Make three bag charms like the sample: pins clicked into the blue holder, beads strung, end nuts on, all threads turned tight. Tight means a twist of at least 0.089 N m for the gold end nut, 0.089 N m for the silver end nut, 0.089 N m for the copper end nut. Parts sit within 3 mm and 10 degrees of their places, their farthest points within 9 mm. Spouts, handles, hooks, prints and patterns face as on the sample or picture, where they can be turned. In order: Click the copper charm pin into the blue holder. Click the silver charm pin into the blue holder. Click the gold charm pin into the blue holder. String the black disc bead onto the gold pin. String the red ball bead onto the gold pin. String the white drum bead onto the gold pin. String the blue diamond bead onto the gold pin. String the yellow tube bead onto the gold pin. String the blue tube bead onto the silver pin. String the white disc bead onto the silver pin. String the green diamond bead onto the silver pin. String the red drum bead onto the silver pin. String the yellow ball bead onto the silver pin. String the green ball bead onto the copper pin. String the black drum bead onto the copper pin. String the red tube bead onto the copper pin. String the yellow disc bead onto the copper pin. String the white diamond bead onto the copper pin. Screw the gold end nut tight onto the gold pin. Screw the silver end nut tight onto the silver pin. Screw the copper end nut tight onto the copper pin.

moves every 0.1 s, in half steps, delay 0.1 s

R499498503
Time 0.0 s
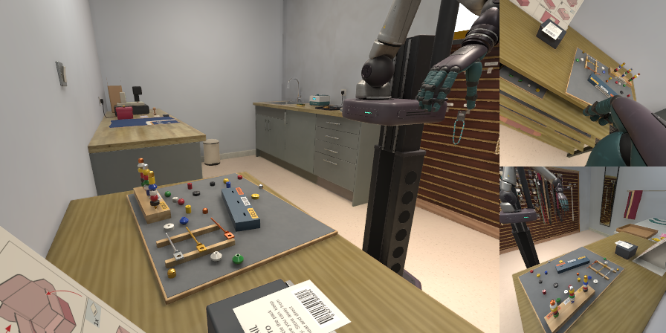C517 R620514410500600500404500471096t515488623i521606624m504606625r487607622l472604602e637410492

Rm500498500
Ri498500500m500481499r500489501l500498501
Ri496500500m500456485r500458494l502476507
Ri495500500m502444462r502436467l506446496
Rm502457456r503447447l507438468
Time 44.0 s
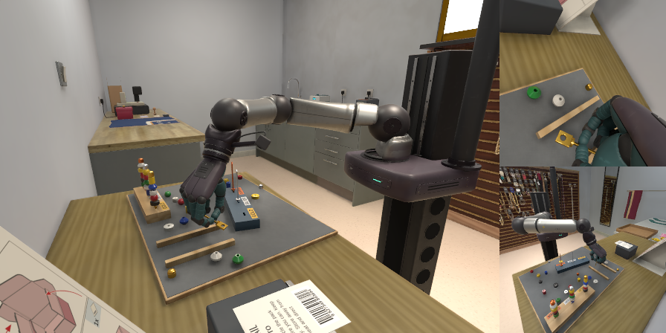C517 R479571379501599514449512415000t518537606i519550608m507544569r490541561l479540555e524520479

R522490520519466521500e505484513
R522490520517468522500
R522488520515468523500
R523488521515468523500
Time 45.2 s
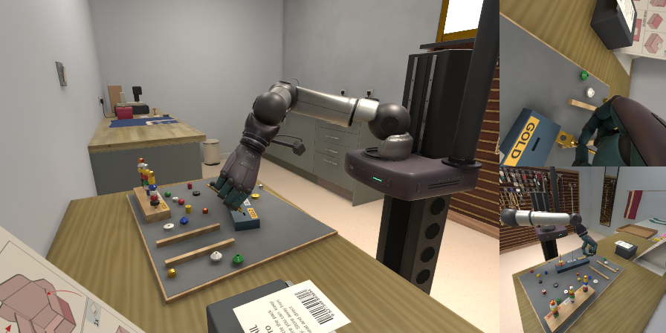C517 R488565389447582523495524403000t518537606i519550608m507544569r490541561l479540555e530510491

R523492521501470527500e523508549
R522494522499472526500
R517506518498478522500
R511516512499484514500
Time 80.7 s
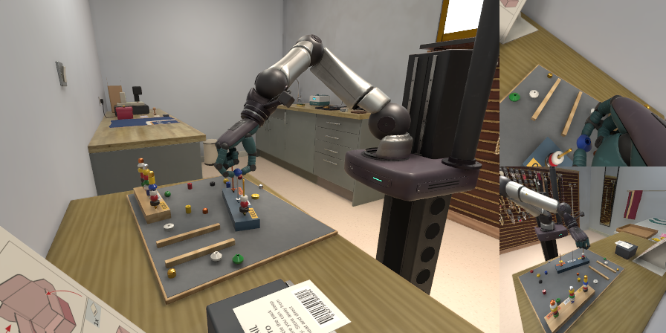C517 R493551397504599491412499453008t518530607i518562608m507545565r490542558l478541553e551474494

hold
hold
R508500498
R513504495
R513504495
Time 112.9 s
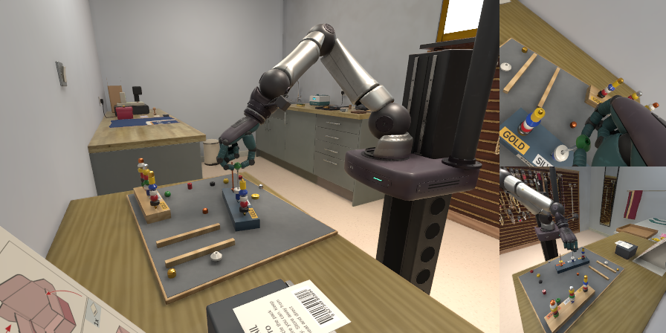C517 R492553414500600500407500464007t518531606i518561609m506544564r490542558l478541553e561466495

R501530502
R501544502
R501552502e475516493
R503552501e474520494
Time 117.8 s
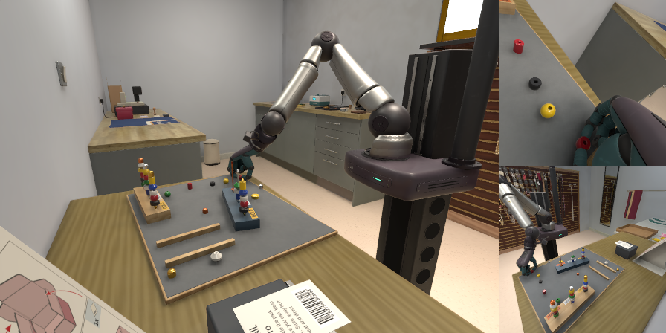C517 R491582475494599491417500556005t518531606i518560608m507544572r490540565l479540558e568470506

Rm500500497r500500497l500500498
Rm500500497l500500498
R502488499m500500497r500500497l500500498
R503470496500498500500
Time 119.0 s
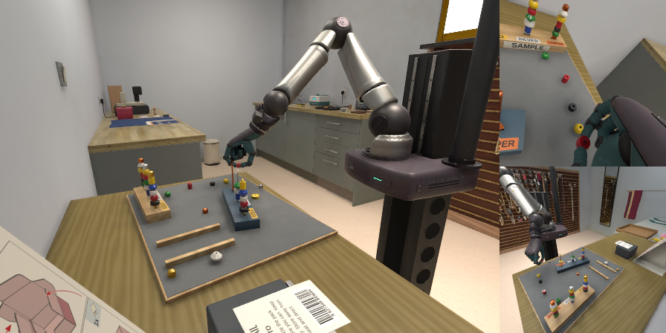C517 R491564457497600490404500529005t518532606i519560608m507545564r490542558l478541552e577460499

R504436404498456501500e502502503
R502436405498456501500e493510513
R504440404498456501500e481518515
R503444402500458500500e469524515
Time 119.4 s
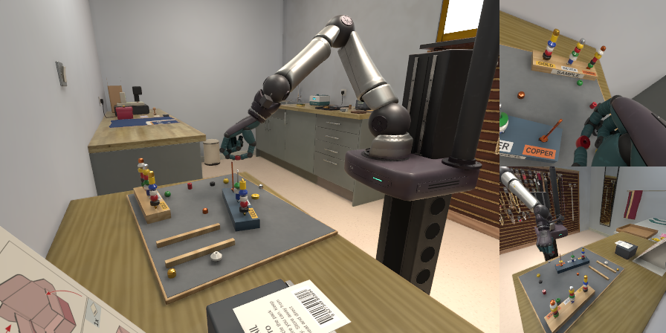C517 R491553440500599490400500503005t518533606i519560608m507545564r490542558l478541552e577460499

R505462403499458498500e455528509
R505486406499460498500e442532503
R504514425500464500500e441534501
R503534452500472500500
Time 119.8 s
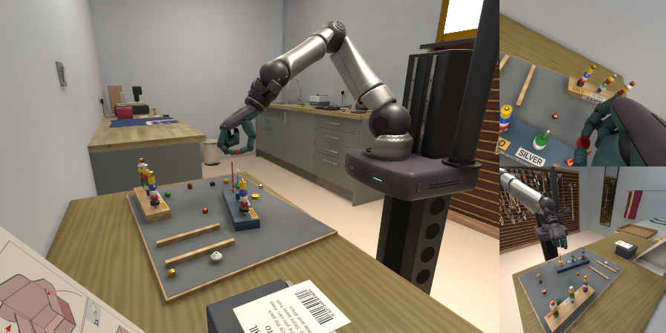C517 R492546423503599490403500478005t518533606i519560608m507545564r490542558l478541552e570464500

R502534478498482501500
hold
R502508499
hold
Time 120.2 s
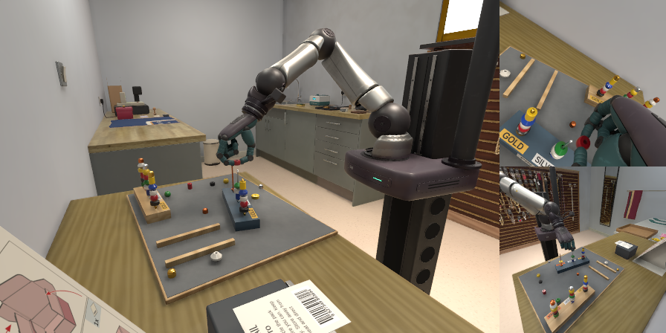C517 R492551416504599490406500465005t518533606i519560608m507545564r490542558l478541552e564469501

hold
R503498501
R504498495
R504500486
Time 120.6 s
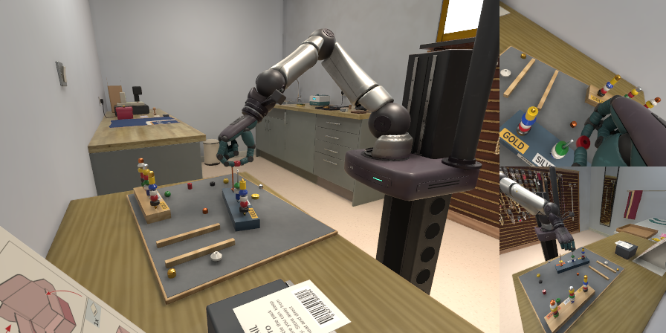C517 R492551416504599490406500465005t518533606i519560608m507545564r490542558l478541552e563469501

R504502482
R503504485
R503506494
R503508498
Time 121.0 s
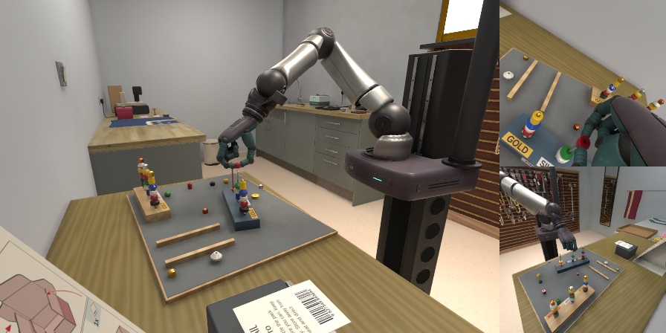C517 R492552413504599490406500465005t518533606i519560608m507545564r490542558l478541552e562468499

R503510501
R503512501
R503522501
R501540502e482512496
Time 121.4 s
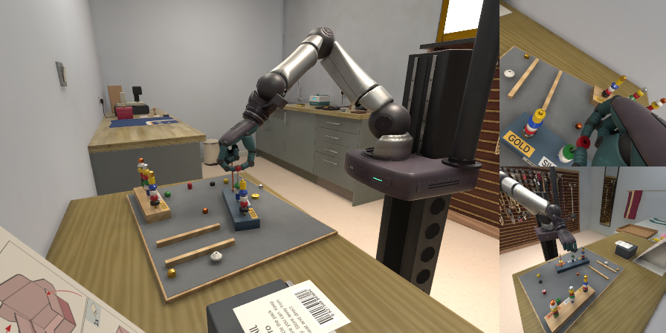C517 R492554413504599490406500465005t518533606i519560608m507545564r490542558l478541552e562468498

R501546502
R503536501
R503520501
hold
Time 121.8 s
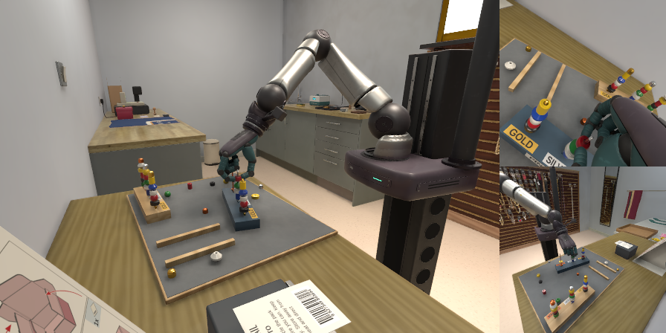C517 R492561413504599490406500465005t518533606i519560608m507545564r490542558l478541552e559470497

hold
hold
Rt499501499r500501499
R502492499t500501500i500499500r500501500
R502470499t500499500i500501500r500499500
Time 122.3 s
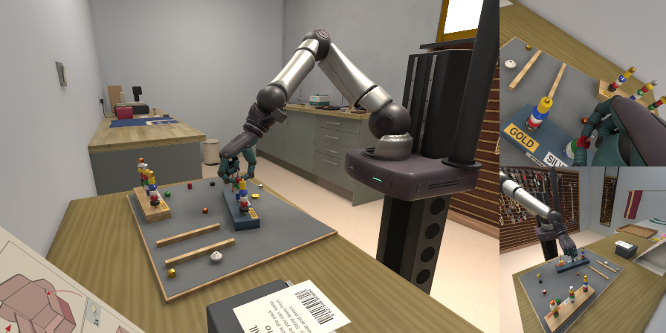C517 R492562413504599490406500465005t518532606i518560608m507545564r490542558l478541552e558470497

R502446503t500497500i500503500r500499500
R496432525500506500500t500494499i500505499e537486521
R490438552500512500500t499489501i498512499m500499504r500500503l500499502e543488528
R482468579500518500500t499492501i498509499m500499507r500500504l501497503e542494534
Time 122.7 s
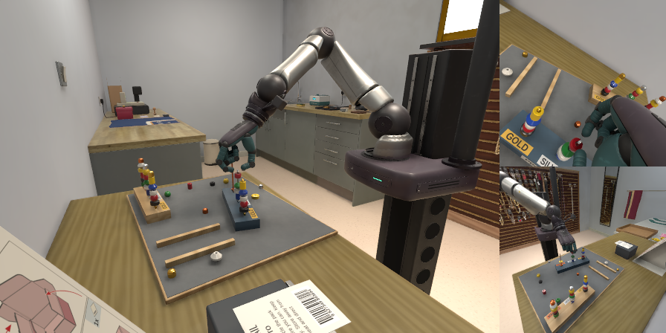C517 R492553415503599490406500466011t518528606i518564608m507545564r490541558l478541552e562468498

R477502598500522500500t499496500i499506500m500499507r500499503l501498504e536500535
R475530606500522500500i500501500m500500506r500500502l501498503e528508533
R474542609500522500500r500500502l500500502e522510531
R476546609500522500500r500500502l500500502e520512528
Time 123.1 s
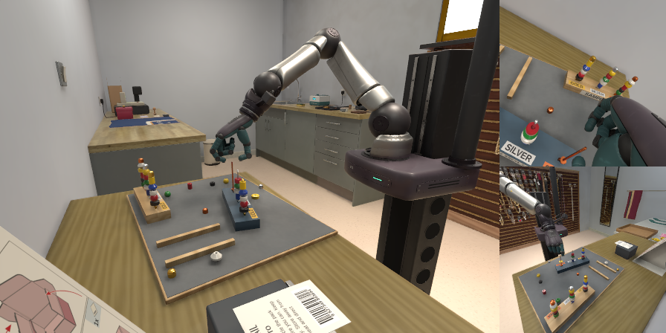C517 R487553432502599490402500478021t517522606i517572607m507543573r490541562l479539556e569468504

R476546608500522500500r500500502e515512526
R476548608500522500500r500500502l500500502e511516524
R475552603501522502500r500500502e504518523
R478560592501522502500r500500502e495520516
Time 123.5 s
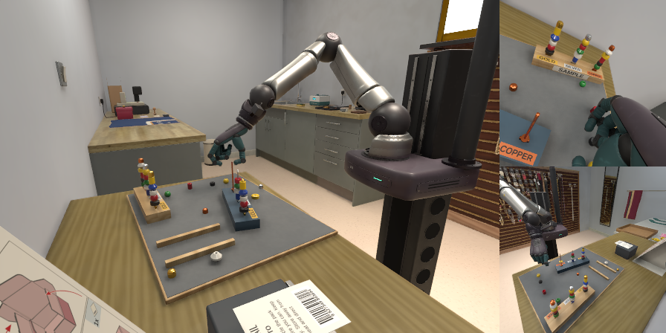C517 R483562451501599489400500492021t517522606i517572607m507544574r490541564l478539558e572470509

R485566575502520499500e485520511
R490562552502516499500e480518505
R495552528500512500500e478516501
R500532512501508502500e484510500
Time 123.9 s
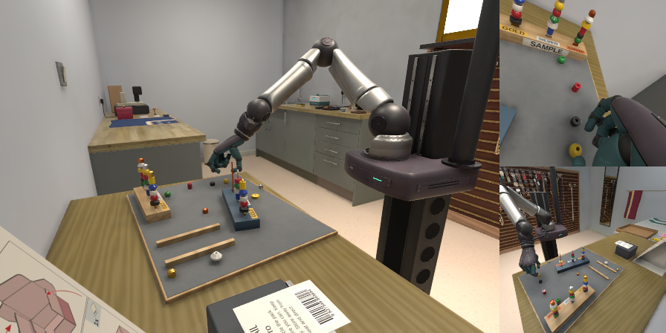C517 R479573464500599490400501503021t517522606i517572607m507544574r490541566l478539559e570474512

Re490504499
R503502501
hold
hold
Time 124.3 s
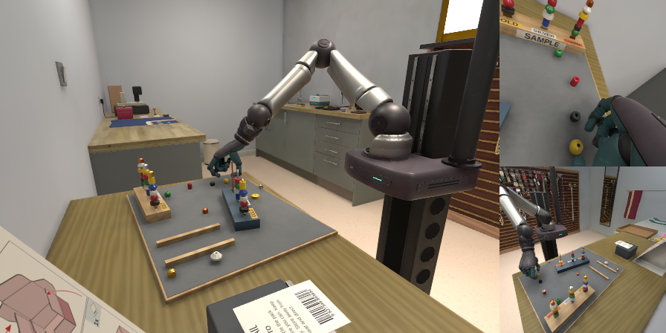C517 R479576464499599490400500506021t517522606i517572607m507544574r490541566l478539559e568475512

hold
hold
hold
R503498496
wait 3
R500514500t500505500i500495500
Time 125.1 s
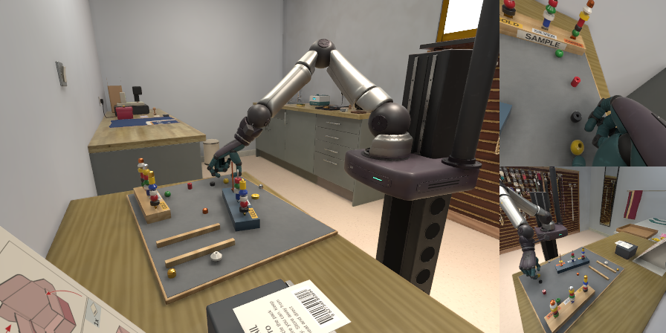C517 R479576464499599490400500506021t517522606i517572607m507544574r490541566l478539559e568475512

R500528500
R500532500
R500522500i501495500
R503510501
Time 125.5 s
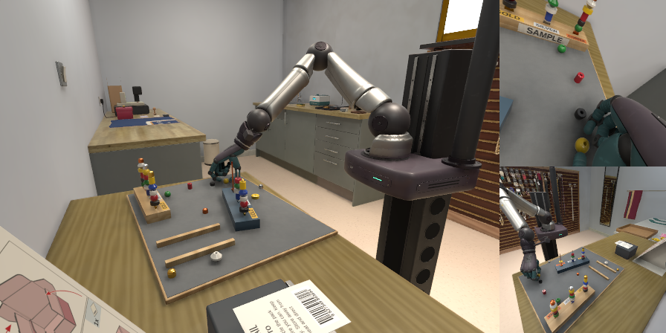C517 R479581464500599490400500506014t517527606i517567607m507544574r490541566l478539559e566477512

Rt501501500i501495500
Rt500503500i500495500
Rt500503500
Rt500504500i500495500
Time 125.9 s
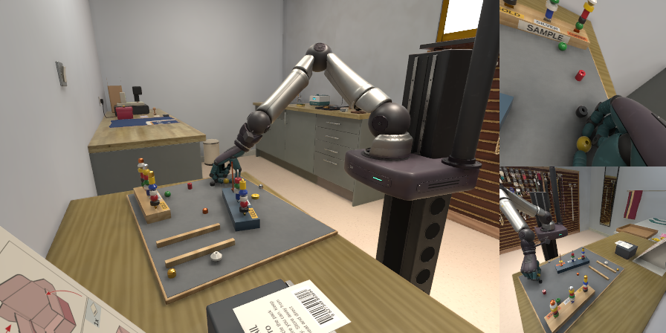C517 R479581464499599490400500506009t517529606i518561608m507544574r490541566l478539559e565478513

Rt501500500i500499500
Rt501502499i501497499m500500499r500500498l501501499
Ri501497498m500500497r500500497l501501497
Rt500505498i501495498
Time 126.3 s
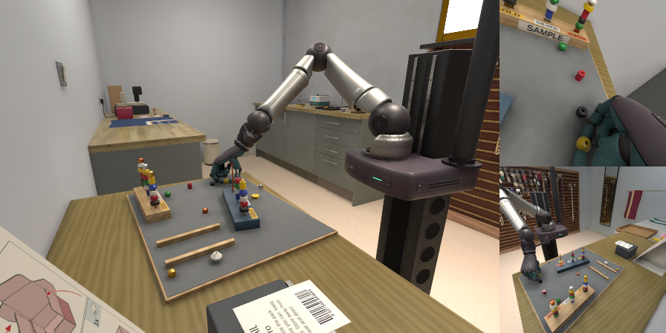C517 R479581464499599490400500506007t518530606i518560608m507544573r490541565l479539559e565478512

R503496501m500500497r500500497
R502478499m500500497r500500497l500500498
R503456496500498500500t500503499m500500497l500500498
R505430481500496500500m500500497r500500497l500500498e531462485
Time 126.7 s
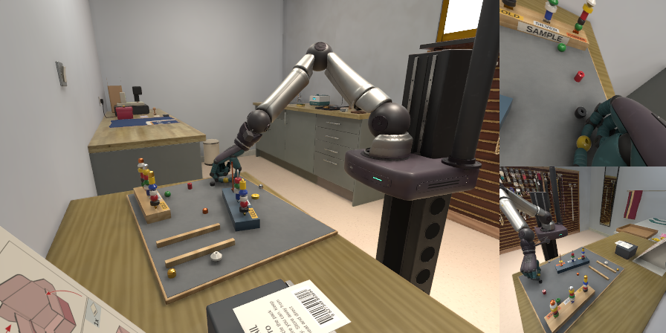C517 R479580464499599490400500506006t518531606i518560608m507544569r490541561l479540555e565477512

R512414464500494500500e535460480
R519410439500492500500m500500497r500501498l500501498e530460476
R522414421500492500500e522460469
R524424408500492500500e512464464
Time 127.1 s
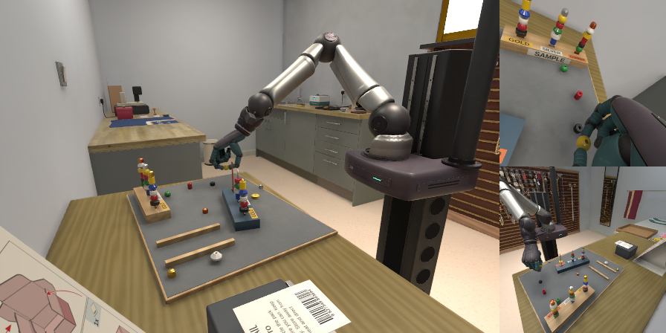C517 R481565457500599490400500502006t518531607i518561608m507544566r490541559l478540553e571470509

R525428401500492500500m500501499r500501499l500501499e505466460
R526432399500492500500e503470460
R527434398500492500500e501474461
R529438397499492498500
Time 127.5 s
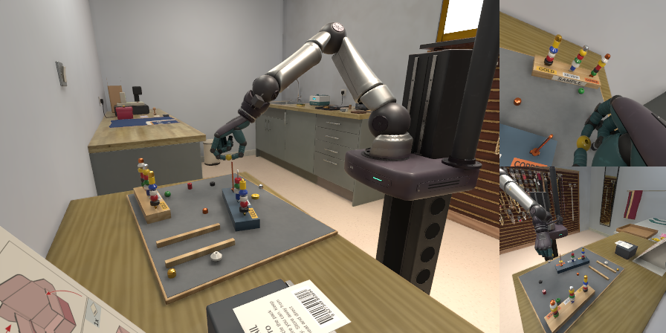C517 R485553440500600490400500497006t518531607i518561608m507545565r490542558l478541552e573464502

R528446395499492498500
R527470398498492501500
R524498408498492501500e469492458
R518526435500492500500
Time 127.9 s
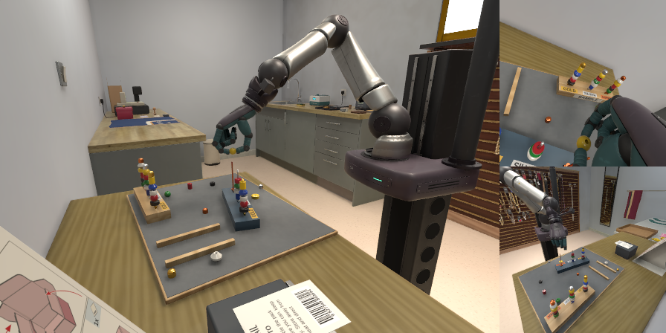C517 R489545422501599490400500493006t518531607i518560608m507545564r490542558l478542552e571460494

R510538465
R505530488
R503514498
hold
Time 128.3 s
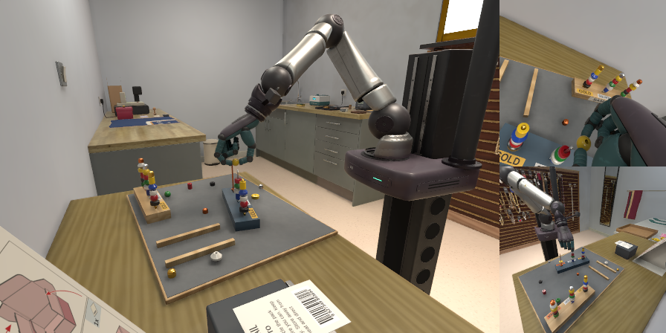C517 R491551415501600490401500490006t518531607i518560608m507545564r490542558l478542552e566460489

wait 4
R501500502
hold
hold
R501498502
hold
hold
R506500494
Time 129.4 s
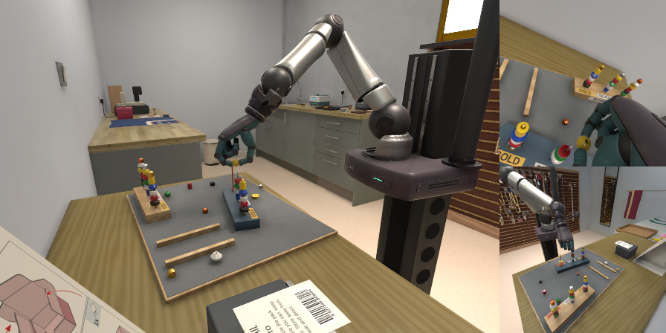C517 R491551415501599490401500490006t518531607i518560608m507545564r490542558l478542552e566460489

R510504490
R509506488
R507506492
R505506497
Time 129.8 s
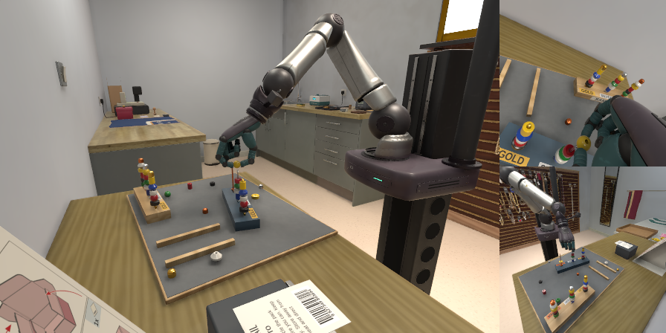C517 R492552414501600490401500490006t518531607i518560608m507545564r490542558l478542552e566460488

R503508501
R503512501
R501514502
R503520501
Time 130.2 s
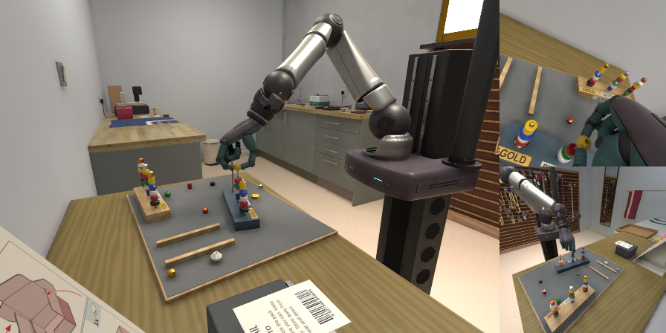C517 R492553413501600490401500490006t518531607i518560608m507545564r490542558l478542552e565460488

R503524501
R503522501e485510502
R501518502e488510502
hold
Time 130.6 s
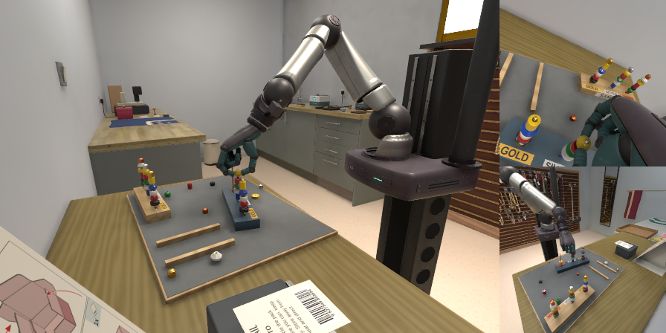C517 R492557413501600490401500490006t518531607i518561608m507545564r490542558l478542552e563461487

hold
hold
Rt500501499i501496498
R501492502i500498500
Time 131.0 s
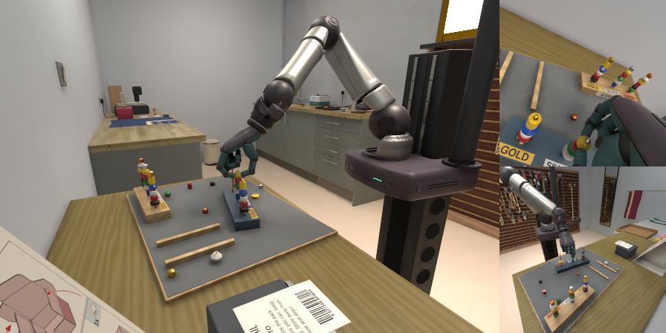C517 R492558413501599490401500490006t518531607i518561608m507545564r490542558l478542552e562462487

R501470502500502500500t500499500i500501500
R493450504498508501500t500496501i500503500
R466452517498520501500t500494500i500505499
R434470530500532500500t499490500i499511499m500499504r500498503l500499501e482508489
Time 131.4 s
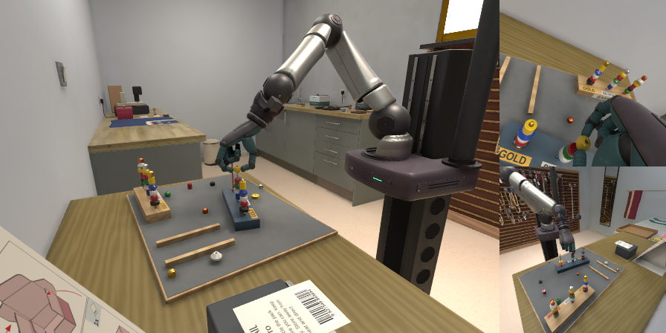C517 R491553414501599490400500493010t518529607i518563609m507545564r490542558l478542552e564460487

R411504541500540500500t499492500i499509499m500499507r500497504l501497503e453524485
R402530546500544500500t499495499i499505499m500499507r500499506l500499503e436536481
R402546546500544500500t499500500i499501500m500500505l501498503e430544477
R404552545500544500500t500502499m500500503r500501503l500500505e428550474
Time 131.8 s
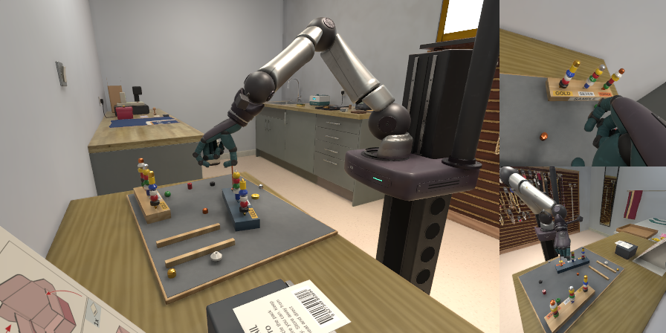C517 R476554421499599489401500516022t517520607i517572607m507543571r490540563l478540555e558463485

R404554545501544502500t500502500r500500502e430554473
R404554545501544502500r500500502e431560470
R404554545501544502500m500500501e432566469
R404552545501542502500e433570466
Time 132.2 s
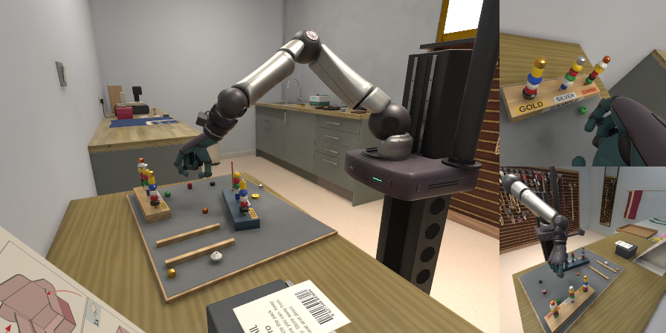C517 R458564428496599490409501542021t517522606i517572608m507543573r490540565l478539559e546473481

R407550543501542502500e437572464
R415548541501538502500
R433542533501532502500
R454534524501524502500
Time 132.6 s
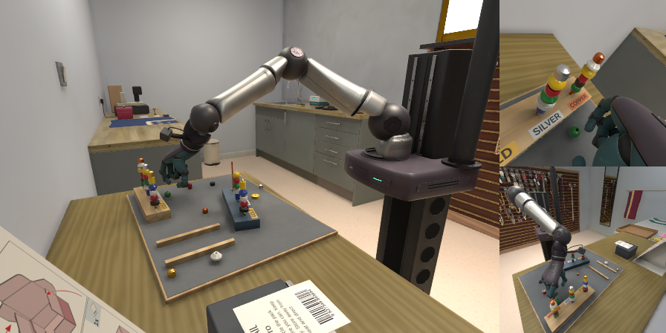C517 R442573436494599492422501563020t517522606i517572608m507543574r490540566l478539559e535485475

R475520512
hold
hold
R501498502
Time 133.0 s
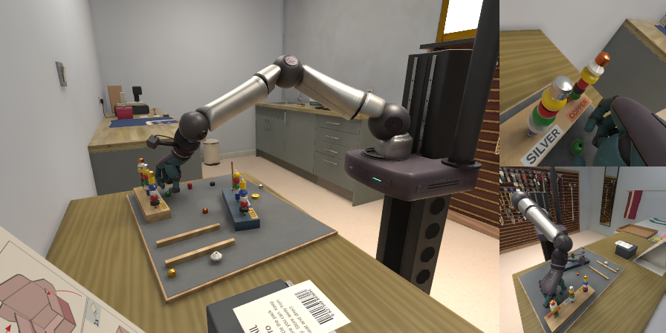C517 R437577438493599493427500569020t517522606i517572608m507543574r490540566l478539559e531491471

hold
R501500502t501505500i501495500
R501512502
R501526502i501495500
R501528502i500495500
R502520499t500501500i500495500
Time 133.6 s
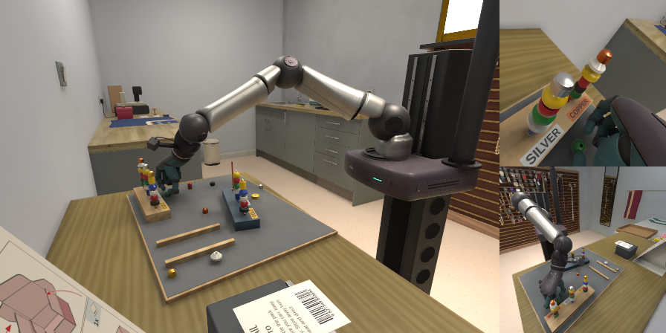C517 R437578438493599493427500568014t517527606i518567608m507543574r490540566l478539559e530492471

R503508501500502500500t500501500i500495500
Rt500503500i501495500
R501500502t500504500i501495500
Rt500504500i501495500
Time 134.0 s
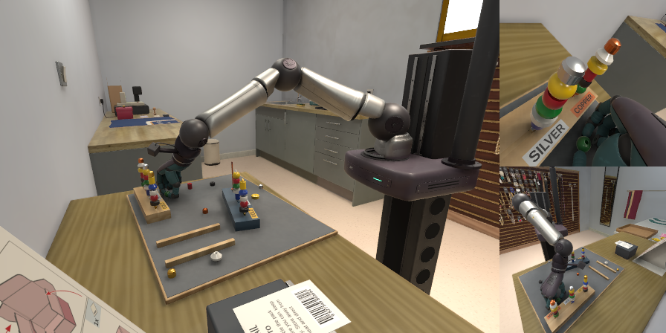C517 R437581438493599493428500569009t517529607i518562608m507543574r490540566l478539559e530493471

Rt500500499i500499499
Rt500502498i500497497m500500497r500500498l501500498
Rr500500497
Rt501505498i501496498m500500497l501500497
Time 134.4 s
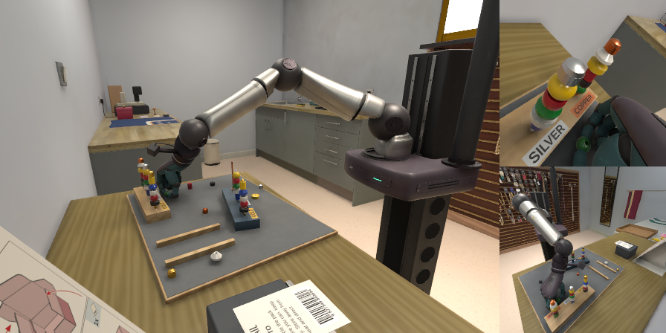C517 R437581438493599493428500569007t517529606i518560608m507543574r490540566l479539559e529493471

Rt501503499m500500497r500500497
R503494501m500500497r500500497l500500498
R503478501498498501500t500502499m500500497l500500498
R507456501498492501500m500500497r500500497l500500498e513478515
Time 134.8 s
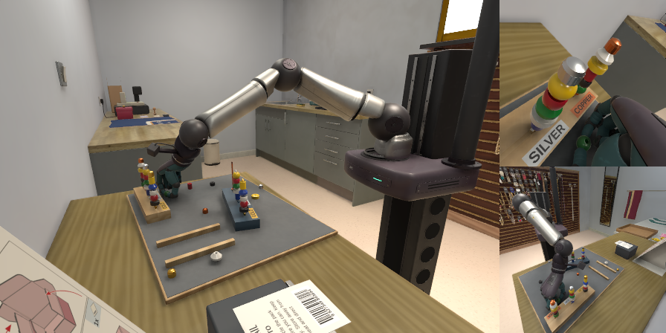C517 R437581438493599493428500569006t518531606i518560608m507543569r490540562l479539556e529493471

R527438499500480500500e529458532
R548430496500468500500m500500497l500501498e544442546
R570434495500460500500m500501498r499501498e557430553
R581440493500458500500e565428555
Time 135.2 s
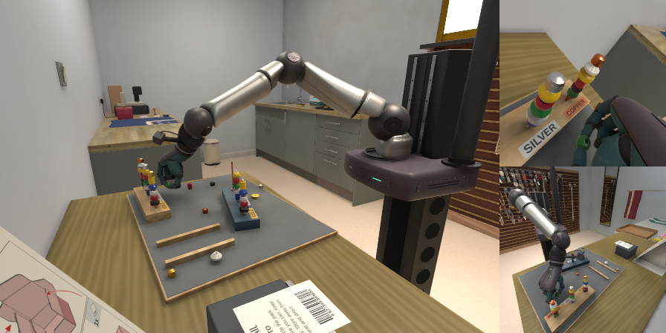C517 R440573438494599492421500562006t518531606i518560608m507544566r491540559l479540554e534487475

R589448491500456500500e569434553
R590450493500456500500
R590450493499456498500r500501499l500501499
R590450493499456498500
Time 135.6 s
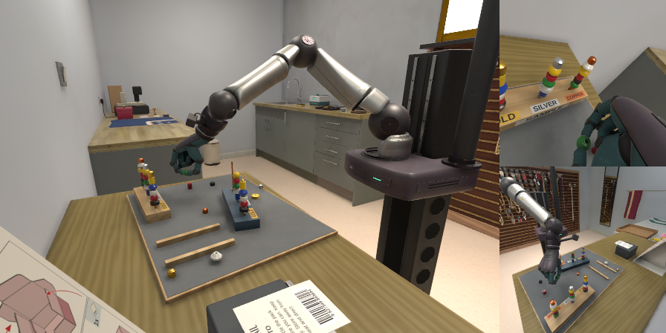C517 R455563436495599491408499539006t518531606i518560608m507544565r490541558l478540553e546474485

R590450493499456498500e578456546
R590450493500456500500e579464547
R590452493500458500500e577472548
R587460492500458500500
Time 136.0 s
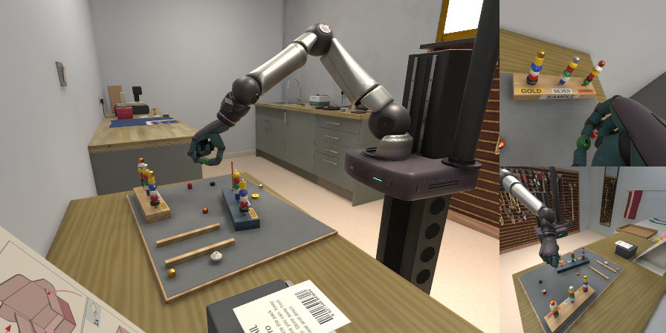C517 R471554435498599490401500513006t518531606i518560608m507544565r490542557l478541552e560466492

R572480494499464498500
R552500494499472498500
R528508496499484498500
hold
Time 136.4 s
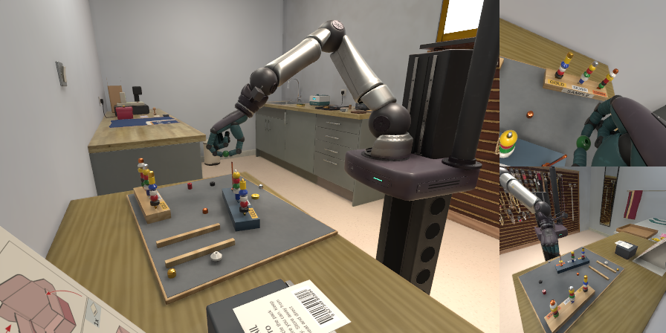C517 R484550434501599490400500491006t518531606i518560608m507544565r490542557l478541552e571463499

hold
R503500501
hold
R504500500
R509502495
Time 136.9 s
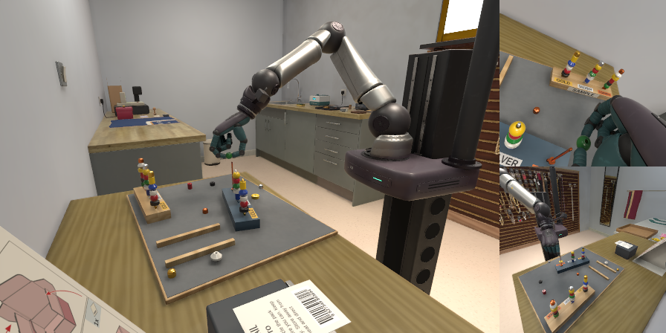C517 R485551434502599490401500488006t518531606i518560608m507544565r490542557l478541552e571463500

R515504489
R515506489
R510506494
R504508500
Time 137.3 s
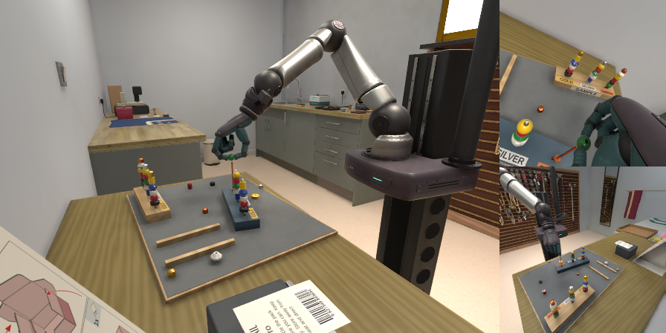C517 R487552432502599490401500488006t518531606i518560608m507544565r490542557l478541552e571463499

R503508501
R503512501
R502516499
R503532501e483508498
